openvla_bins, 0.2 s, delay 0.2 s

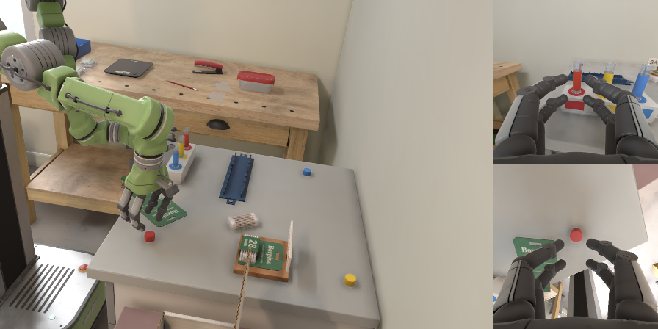R -233 120 995, -17 83 53, -61 34 -72, 33, tips 18 -25 146, 18 24 147, -18 25 147, -18 -24 147. L -231 -81 1318, 99 8 8, 3 51 -86, 25, tips 18 21 147, 18 -20 147, -18 -20 147, -18 20 147. Base. Camera 679, 11 -86 -50

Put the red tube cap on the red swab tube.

128 128 128 128 128 128 66 128 128 128 128 128 128 128 128 128 128 128 128 128 128 128 128 128 128 52 128 128 128 128 128 128 128 128 128 128 128 128 128 128 128
